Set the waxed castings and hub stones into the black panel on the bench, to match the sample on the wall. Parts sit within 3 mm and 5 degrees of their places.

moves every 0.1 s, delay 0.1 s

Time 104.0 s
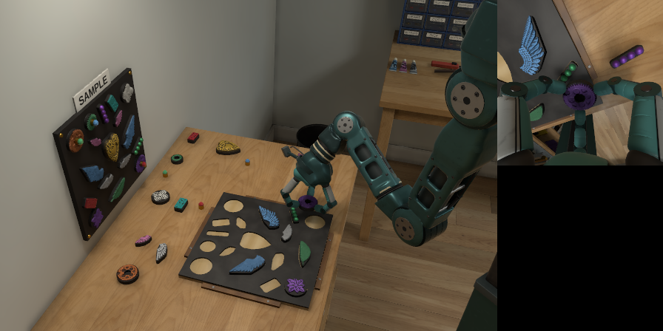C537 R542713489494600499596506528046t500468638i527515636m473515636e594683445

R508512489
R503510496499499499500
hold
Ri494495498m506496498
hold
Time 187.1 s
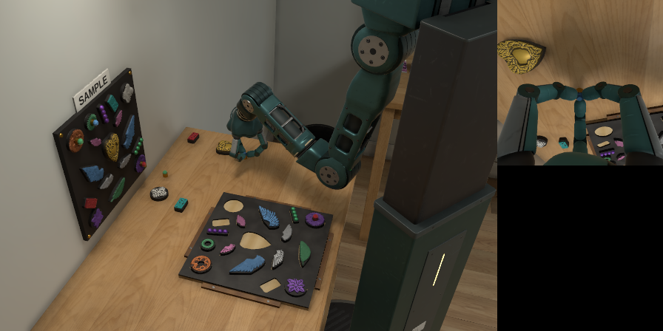C537 R499713540499600501547501412010t500486636i511506636m489506636e557683491

R482499437
R481500437499499500500
R482501437
R482501437
R481501437
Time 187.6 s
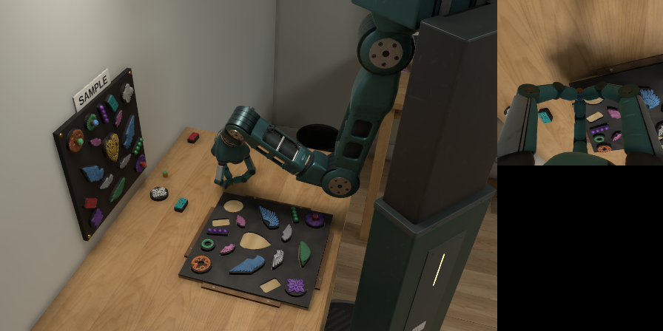C537 R490712508500600501548501412009t500486636i511506636m489506636e558684485

R481500437
R482500438
R483500442499499500500
R485501448
R488503458
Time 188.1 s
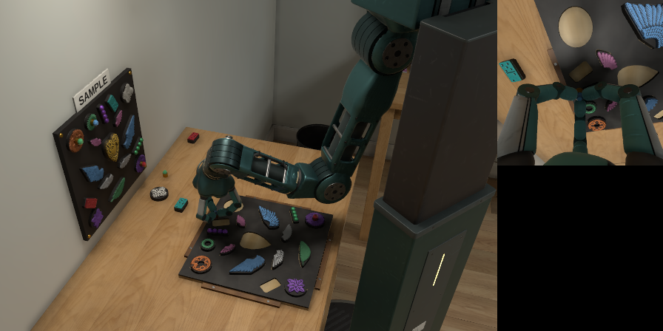C537 R482712477500600501548501412009t500486636i511506636m489506636e548682477

R491505469
R495507483
R498508494
hold
R500502501
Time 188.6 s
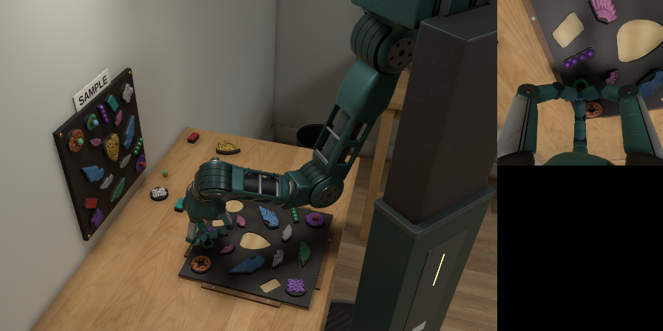C537 R478715463500600500548500412009t500486636i511506636m489506636e544680472

R500500500
hold
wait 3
R501504500
R502507499
R502509499
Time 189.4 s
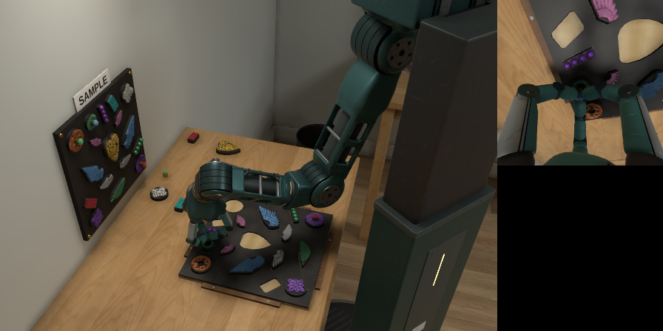C537 R478716463500600500548500412009t500486636i511506636m489506636e544680472

R501508500
R500506500
R500504500
R500502500
hold
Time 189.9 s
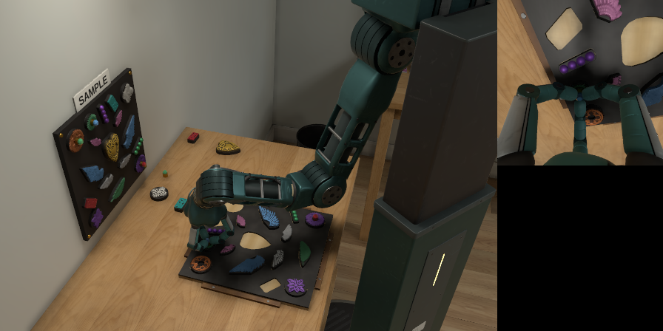C537 R478719463500600500548500412009t500486636i511506636m489506636e545680472

hold
R500501500t500503498i494496495m505497496
Rt500501500i498499499m502499499
Rt500499500i501500500m499500500
R500498500t500498500i501501500m499501500
R500491500t500498500i502501500m498501500
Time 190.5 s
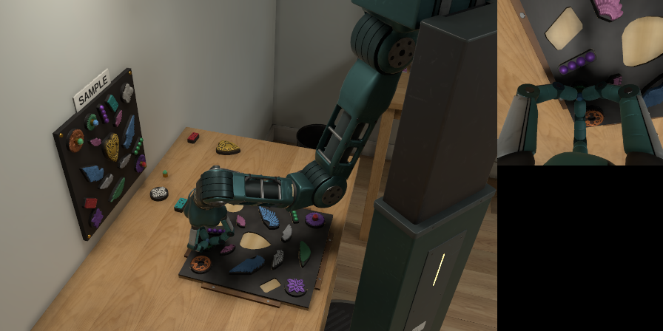C537 R478720463500600500548500412011t500486636i511507637m489506636e545680472

R499484502t500497500i502501500m498501500
R494482513t500497500i504502500m496502500
R487483528500500501500
R479489544501501503500
R474496555502501505500
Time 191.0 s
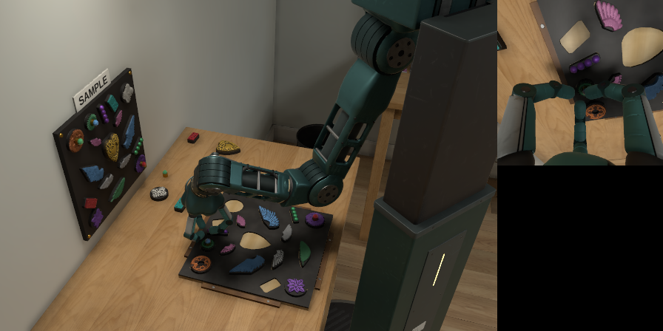C537 R476713468499600500548500412019t500482636i515509636m485509636e543680473

R472500561503501508500
R472500562504500510500
R472500562504500511500t500500501
R472500562504500511500
R472500561504500511500
